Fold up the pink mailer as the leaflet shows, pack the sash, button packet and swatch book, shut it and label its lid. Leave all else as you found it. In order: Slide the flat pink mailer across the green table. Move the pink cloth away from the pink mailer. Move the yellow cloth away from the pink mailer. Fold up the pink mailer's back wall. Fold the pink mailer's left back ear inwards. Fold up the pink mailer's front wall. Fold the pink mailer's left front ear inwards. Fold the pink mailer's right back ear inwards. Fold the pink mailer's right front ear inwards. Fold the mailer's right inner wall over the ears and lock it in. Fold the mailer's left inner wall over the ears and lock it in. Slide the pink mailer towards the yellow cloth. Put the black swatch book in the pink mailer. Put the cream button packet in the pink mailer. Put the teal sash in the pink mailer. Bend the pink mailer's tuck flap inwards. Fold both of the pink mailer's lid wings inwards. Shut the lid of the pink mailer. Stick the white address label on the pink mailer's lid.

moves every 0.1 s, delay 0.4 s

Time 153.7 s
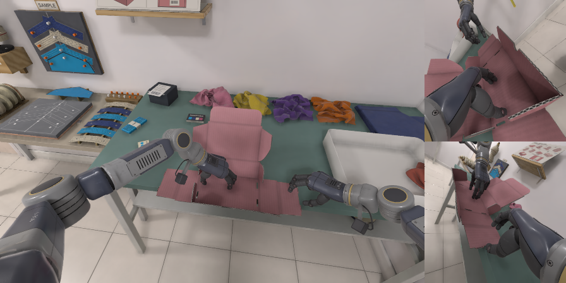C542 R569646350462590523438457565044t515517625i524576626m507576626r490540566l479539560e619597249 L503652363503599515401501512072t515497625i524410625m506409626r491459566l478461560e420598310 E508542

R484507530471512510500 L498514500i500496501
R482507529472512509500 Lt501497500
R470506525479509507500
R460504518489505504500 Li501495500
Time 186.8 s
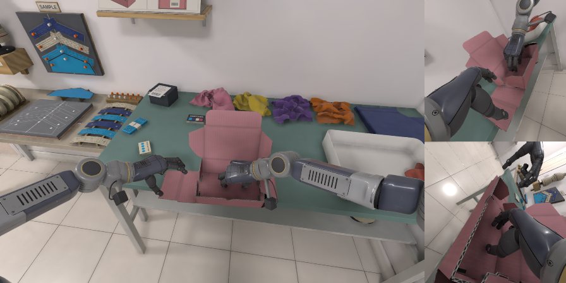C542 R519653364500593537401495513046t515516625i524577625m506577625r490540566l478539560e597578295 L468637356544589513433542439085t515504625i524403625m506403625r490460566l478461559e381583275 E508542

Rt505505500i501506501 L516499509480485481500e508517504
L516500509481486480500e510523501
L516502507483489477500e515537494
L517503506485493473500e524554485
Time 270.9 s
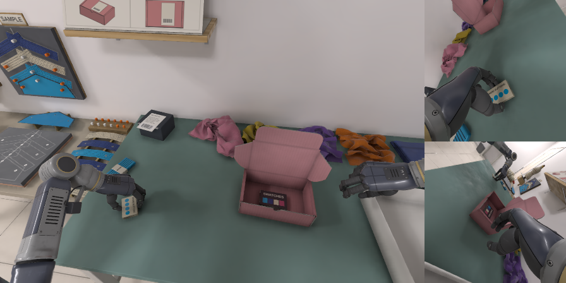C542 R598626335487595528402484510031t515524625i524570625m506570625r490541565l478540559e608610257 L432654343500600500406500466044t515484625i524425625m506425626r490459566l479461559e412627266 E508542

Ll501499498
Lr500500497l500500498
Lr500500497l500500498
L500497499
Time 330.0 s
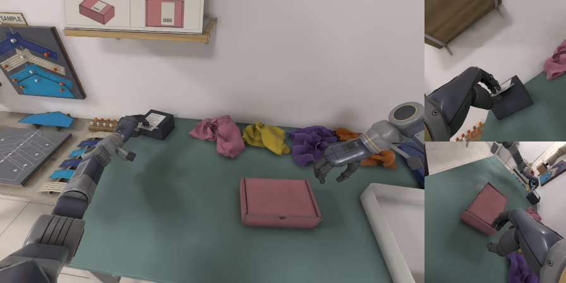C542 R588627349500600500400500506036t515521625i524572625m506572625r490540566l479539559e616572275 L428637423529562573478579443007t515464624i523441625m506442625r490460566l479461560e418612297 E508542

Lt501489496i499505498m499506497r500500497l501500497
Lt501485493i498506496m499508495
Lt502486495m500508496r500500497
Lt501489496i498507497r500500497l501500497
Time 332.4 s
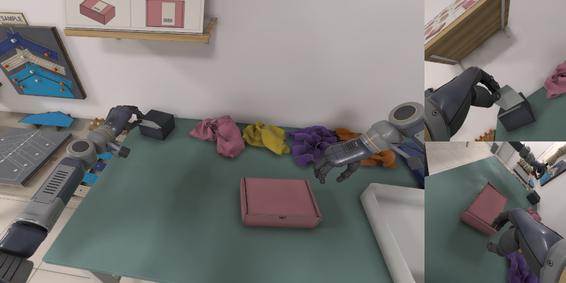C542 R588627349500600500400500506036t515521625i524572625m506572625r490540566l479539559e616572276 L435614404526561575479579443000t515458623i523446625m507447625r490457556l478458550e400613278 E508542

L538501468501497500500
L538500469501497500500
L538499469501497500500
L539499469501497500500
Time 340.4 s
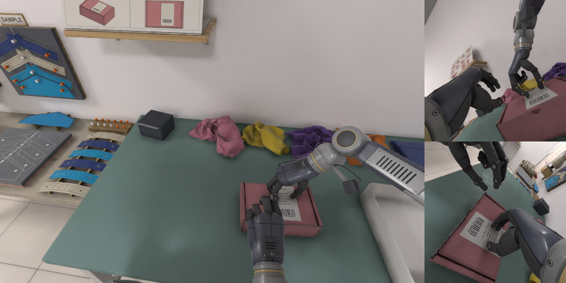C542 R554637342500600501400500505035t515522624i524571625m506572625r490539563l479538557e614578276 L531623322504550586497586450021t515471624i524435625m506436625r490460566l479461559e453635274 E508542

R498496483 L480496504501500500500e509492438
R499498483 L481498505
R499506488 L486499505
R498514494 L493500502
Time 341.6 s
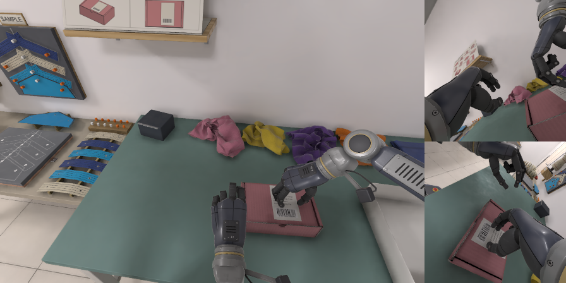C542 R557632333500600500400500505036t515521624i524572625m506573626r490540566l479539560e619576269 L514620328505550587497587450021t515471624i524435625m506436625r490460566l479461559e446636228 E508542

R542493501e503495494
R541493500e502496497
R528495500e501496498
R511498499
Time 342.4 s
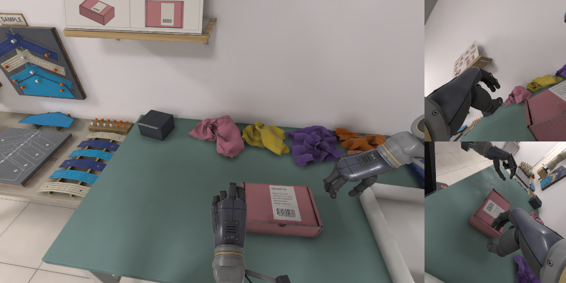C542 R589623335499600500400499505036t515521624i524572625m506573626r490540566l479539560e623571262 L513620328505550587497587450021t515471624i524435625m506436625r490460566l479461559e446636228 E508542

hold
R498499499 L498499497
hold
hold
hold
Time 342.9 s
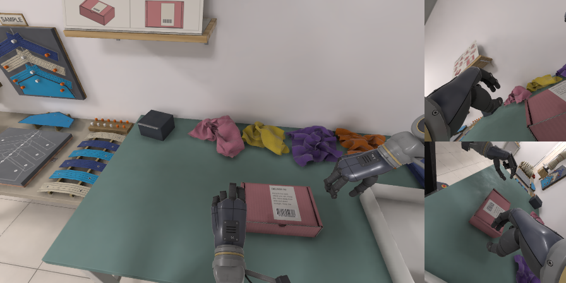C542 R589623334500600500400500505036t515521624i524572625m506573626r490540566l479539560e623571262 L513620328505550587497587450021t515471624i524435625m506436625r490460566l479461559e446636228 E508542

R480503495500501500500
R461507491500502500500
R455508489500502500500e500504499
R456507489500502500500e500501500
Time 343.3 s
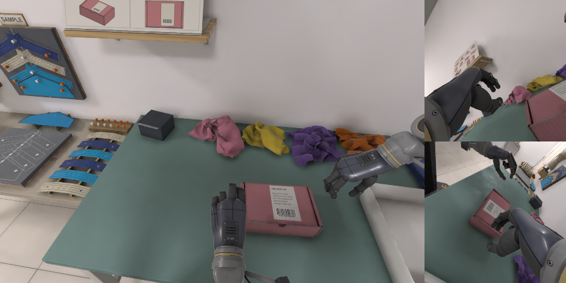C542 R589623334500600500400500505036t515521624i524572625m506573626r490540566l479539560e623571262 L513620328505550587497587450021t515471624i524435625m506436625r490460566l479461559e446636227 E508542

R456508489500502500500e499504502
R456510490501502500500e497505506
R460517493e495509509
R466523496500501500500e493512512
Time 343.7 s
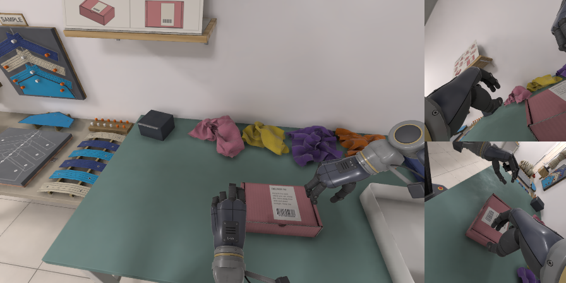C542 R573626331500600500400500507036t515521624i524572625m506573626r490540566l479539560e623573261 L513620328505550587497587450021t515471624i524435625m506436625r490460566l479461559e446636227 E508542

R480523498e494512509
R493518499e496511504
R499510499e498507501
R501506499e500503499
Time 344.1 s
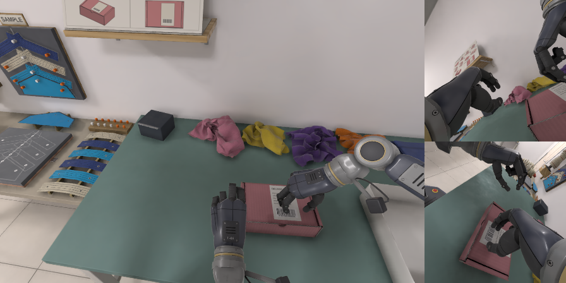C542 R555633328501600500400501510036t515521624i524572625m506573626r490540566l479539560e622575263 L513620328505550587497587450021t515471624i524435625m506436625r490460566l479461559e446636227 E508542

Re500503499
hold
Rm500502501
Rm500503501
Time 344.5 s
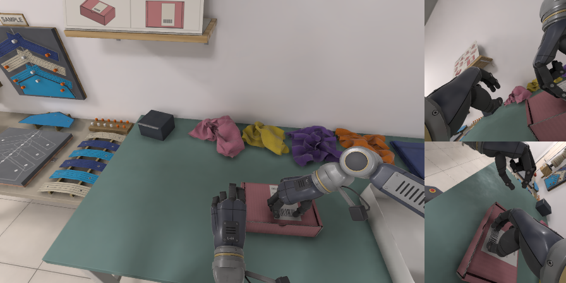C542 R552638328500600501401500510036t515521624i523572625m506571625r490540566l479539560e620578266 L513619328505550587497587450021t515471624i524435625m506436625r490460566l479461559e446636228 E508542

R501504499i500501500 L498499500t500504500i500496500m500495500
R501496499 L493497500t500513500i500488500m500487500
R503485499t500495500i500506500m500508501 L487494501t500518500i500483500m500482500
R513471498t500487500i500513500m500515500e505485494 L484492500i500486500
R525464496t500482500i500517500m500517500e509482485 L483492499
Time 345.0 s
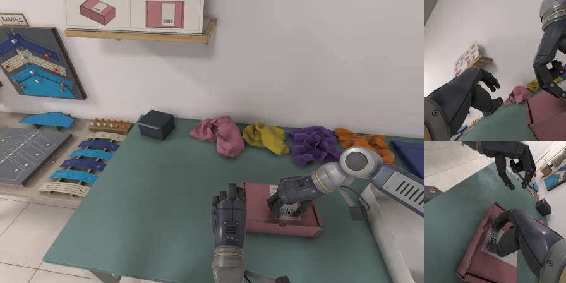C542 R552638328500600500401500510036t515521624i524572625m506571625r490540566l479539560e620578266 L513620328505550587497587450021t515471624i524435625m506436625r490460566l479461559e446636228 E508542

R537470495m500512500e509486481 L483492500
R546479495e508490479 L483493501
R549483495e507492479 L484493501
R549485495e505494483 L484493501
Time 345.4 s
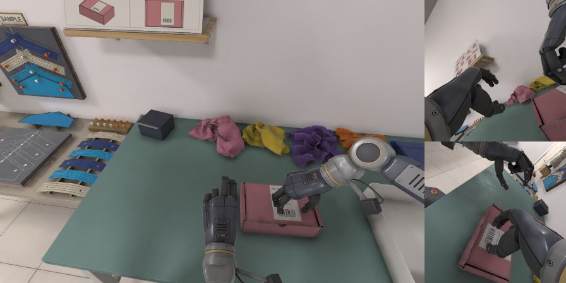C542 R556630327501600500401501510053t515514624i524581625m506583626r490540566l479539560e622575264 L508617328505550586497587450054t515488624i524419625m506418625r490460566l479461559e446634222 E508542

R548485495e504493485 L483493501
R544485495e503491489 L484493501
R527490496 L490496500
hold
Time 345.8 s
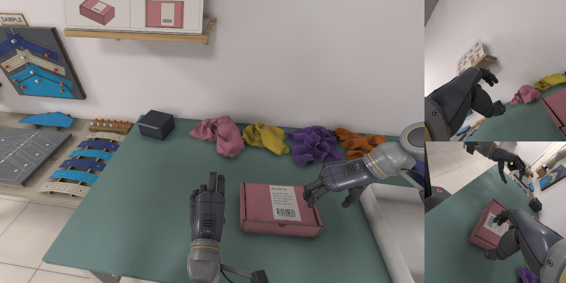C542 R576620325500600500401500510073t515503624i524590625m506591626r490540566l479539560e625570255 L501614329505550586497587450057t515490624i524417625m506417625r490460566l479461559e445631216 E508542

R499500500
hold
hold
hold
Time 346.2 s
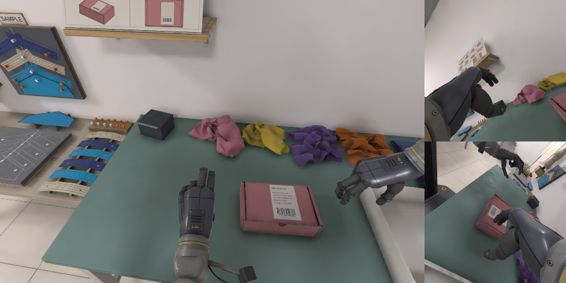C542 R592615324500600500401500510073t515502624i524590625m506591626r490540566l479539560e626567250 L496611330505550587497587450057t515490624i524417625m506417625r490460566l479461559e445629213 E508542

hold
hold
hold
R499499499
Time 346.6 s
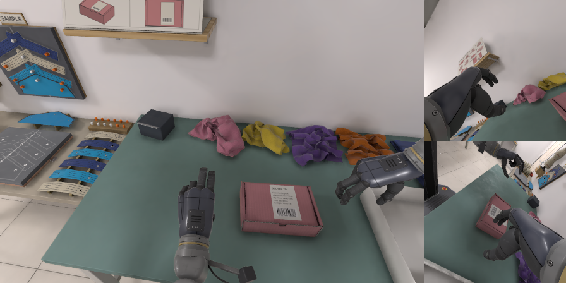C542 R592615324500600500401500510073t515502624i524590625m506591626r490540566l479539560e626567250 L496611329505550587497587450057t515490624i524417625m506417625r490460566l479461559e445629213 E508542

hold
hold
hold
hold
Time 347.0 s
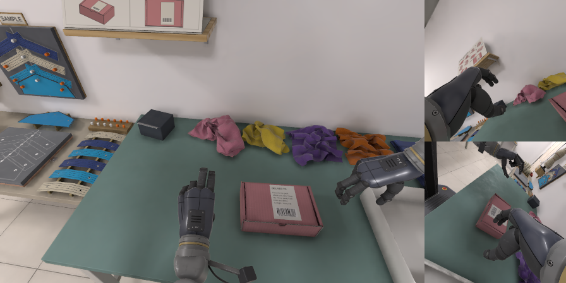C542 R592615324500600500401500510073t515502624i524590625m506591626r490540566l479539560e626567250 L496611329505550587497587450057t515490624i524417625m506417625r490460566l479461559e445629213 E508542

hold
hold
hold
hold
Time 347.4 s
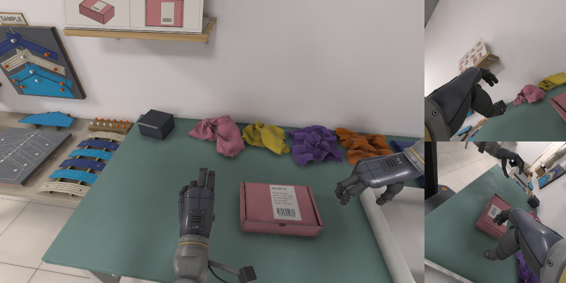C542 R592615324500600500401500510073t515502624i524590625m506591626r490540566l479539560e626567250 L496611329505550587497587450057t515490624i524417625m506417625r490460566l479461559e445629213 E508542

done
